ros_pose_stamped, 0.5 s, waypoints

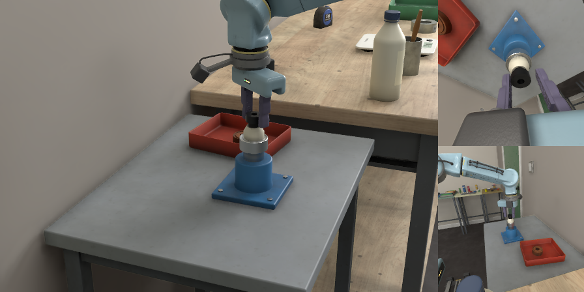R 621 191 149, 1 -1 -100, -82 58 -1, 38. Camera 262 1191 555, 35 -84 -41, -92 -38 -1
pose: {position: {x: 0.6210, y: 0.1915, z: 0.1493}, orientation: {x: -0.461, y: 0.887, z: -0.004, w: 0.001}}
gripper: {position: 0.0382}

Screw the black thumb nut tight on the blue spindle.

pose: {position: {x: 0.6227, y: 0.1903, z: 0.1569}, orientation: {x: -0.459, y: 0.888, z: -0.005, w: 0.001}}
gripper: {position: 0.0416}
